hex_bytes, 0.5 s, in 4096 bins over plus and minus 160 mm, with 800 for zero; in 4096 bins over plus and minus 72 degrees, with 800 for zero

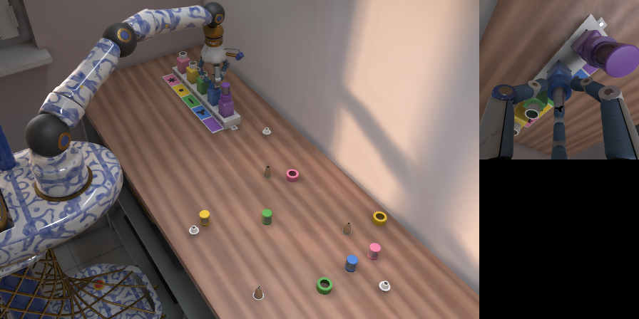R -81 986 1452, -1 100 0, -72 0 -70, 39, tips 0 -28 146, 23 14 146, -25 14 146. Base. Camera 1110, 0 69 73, 100 -1 0

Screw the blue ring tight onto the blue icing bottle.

7F88027B08047F8230B298007E680682080E8017ED81280B800800800
